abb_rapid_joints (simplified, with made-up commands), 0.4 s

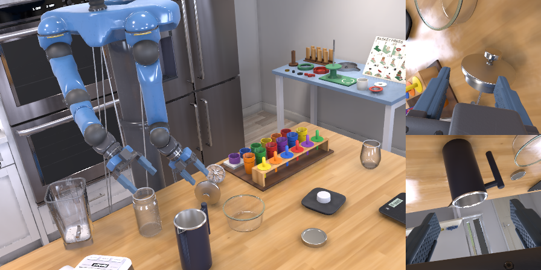R joints -42 65 28 33 -57 -39, 603 389 287, 13 73 -67, -95 27 12, 94. L joints 26 -4 121 -36 -102 -30, 338 484 141, -10 59 -80, 12 -79 -60, 62. Torso joints 826. Base. Camera 1701 1037 1049, -84 -32 -44, -30 95 -11
T_ROB_R: MoveAbsJ [-41.8,65.2,27.8,33.5,-56.9,-38.7], v10, fine, tool0;
T_ROB_R: g_MoveTo 94.0;
T_ROB_L: MoveAbsJ [26.2,-4.2,120.6,-35.7,-101.8,-29.6], v10, fine, tool0;
T_ROB_L: g_MoveTo 62.1;
Set_torso [825.9];
Set_base [0.0,0.0,0.0];

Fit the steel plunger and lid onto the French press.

T_ROB_R: MoveAbsJ [-41.8,65.1,28.0,33.5,-57.0,-38.7], v10, fine, tool0;
T_ROB_L: MoveAbsJ [22.6,-5.9,120.1,-39.9,-101.5,-26.6], v50, fine, tool0;
Set_base [-0.2,0.2,0.0];
